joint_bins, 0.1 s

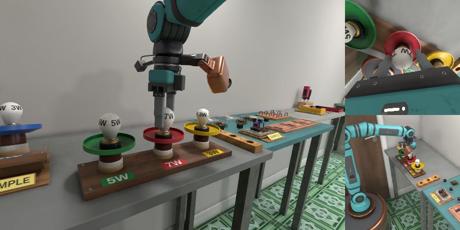R joints -3 -3 112 0 71 141, 611 33 873, 0 0 -100, 67 -74 0, 65. Camera 226 237 978, 84 -50 -21, -50 -87 5

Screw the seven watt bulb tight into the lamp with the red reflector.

128 127 126 128 131 128 151
